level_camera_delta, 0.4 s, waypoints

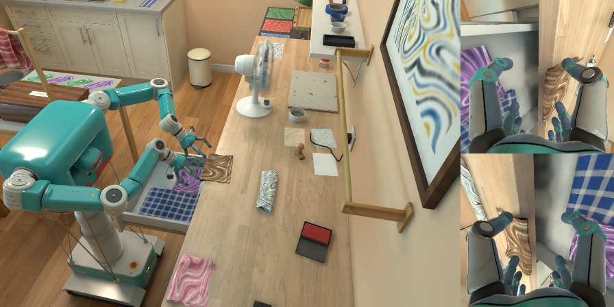R -171 1089 1016, 70 71 -6, -38 45 81, 95, tips 0 -54 123, 54 0 123, 0 54 124, -54 0 123. L -144 1088 1144, 67 71 -23, 68 -46 58, 96, tips 0 55 123, 54 0 123, 0 -54 123, -54 0 123. Base. Camera 2011, 0 69 73, 100 1 0

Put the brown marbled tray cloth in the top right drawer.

R511502497500500500495t500503500i497500500m500497500r503500500 L512502496500500500491t500494500i494500500m500506500r506500500 B500500500
